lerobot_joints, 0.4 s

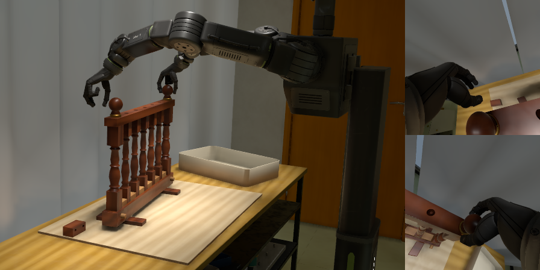R joints 104 31 -115 62 86 -50 40, 712 -236 418, -1 0 -100, 100 -6 -1, 48, tips 13 9 105, 20 70 105, 5 70 105, -8 33 55, -18 33 50. L joints 108 29 -122 63 83 -58 64, 702 255 418, -4 0 -100, -92 -40 4, 23, tips 13 -19 104, 20 -55 106, 5 -54 106, -8 -34 55, -18 -33 50. Torso joints 925. Base. Camera -314 1681 658, 40 -90 -19, -91 -42 4
{"right_j1.pos": 103.8, "right_j2.pos": 31.3, "right_j3.pos": -115.2, "right_j4.pos": 62.1, "right_j5.pos": 86.4, "right_j6.pos": -49.7, "right_j7.pos": 39.9, "right_grip.pos": 60, "right_thumb_x.pos": 12.6, "right_thumb_y.pos": 9.1, "right_thumb_z.pos": 104.5, "right_index_x.pos": 19.9, "right_index_y.pos": 69.8, "right_index_z.pos": 105.3, "right_middle_x.pos": 5.2, "right_middle_y.pos": 70.1, "right_middle_z.pos": 105.4, "right_ring_x.pos": -8.0, "right_ring_y.pos": 33.5, "right_ring_z.pos": 55.4, "right_little_x.pos": -18.1, "right_little_y.pos": 32.9, "right_little_z.pos": 50.2, "left_j1.pos": 107.5, "left_j2.pos": 28.8, "left_j3.pos": -122.3, "left_j4.pos": 63.4, "left_j5.pos": 82.7, "left_j6.pos": -57.8, "left_j7.pos": 63.5, "left_grip.pos": 28, "left_thumb_x.pos": 12.9, "left_thumb_y.pos": -19.3, "left_thumb_z.pos": 104.4, "left_index_x.pos": 20.2, "left_index_y.pos": -55.0, "left_index_z.pos": 105.7, "left_middle_x.pos": 5.2, "left_middle_y.pos": -54.3, "left_middle_z.pos": 105.8, "left_ring_x.pos": -8.2, "left_ring_y.pos": -34.1, "left_ring_z.pos": 55.3, "left_little_x.pos": -18.0, "left_little_y.pos": -32.8, "left_little_z.pos": 49.8, "t1.pos": 924.9, "forward.pos": 0.0, "left.pos": 0.0, "turn_left.pos": 0.0}

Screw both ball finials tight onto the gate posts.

{"right_j1.pos": 103.7, "right_j2.pos": 31.3, "right_j3.pos": -115.2, "right_j4.pos": 62.0, "right_j5.pos": 86.5, "right_j6.pos": -49.7, "right_j7.pos": 39.9, "right_grip.pos": 59, "right_thumb_x.pos": 12.3, "right_thumb_y.pos": 8.9, "right_thumb_z.pos": 104.5, "right_index_x.pos": 19.9, "right_index_y.pos": 69.6, "right_index_z.pos": 105.2, "right_middle_x.pos": 5.2, "right_middle_y.pos": 69.0, "right_middle_z.pos": 105.4, "right_ring_x.pos": -8.8, "right_ring_y.pos": 33.8, "right_ring_z.pos": 55.7, "right_little_x.pos": -18.0, "right_little_y.pos": 33.0, "right_little_z.pos": 50.3, "left_j1.pos": 95.5, "left_j2.pos": 35.0, "left_j3.pos": -99.6, "left_j4.pos": 49.6, "left_j5.pos": 111.7, "left_j6.pos": -54.6, "left_j7.pos": -25.1, "left_grip.pos": 9, "left_thumb_x.pos": 13.0, "left_thumb_y.pos": -26.5, "left_thumb_z.pos": 104.5, "left_index_x.pos": 20.2, "left_index_y.pos": -44.6, "left_index_z.pos": 104.8, "left_middle_x.pos": 5.2, "left_middle_y.pos": -44.7, "left_middle_z.pos": 104.9, "left_ring_x.pos": -8.3, "left_ring_y.pos": -34.2, "left_ring_z.pos": 55.3, "left_little_x.pos": -17.9, "left_little_y.pos": -32.8, "left_little_z.pos": 49.8, "t1.pos": 925.2, "forward.pos": -0.1, "left.pos": 0.1, "turn_left.pos": 0.0}
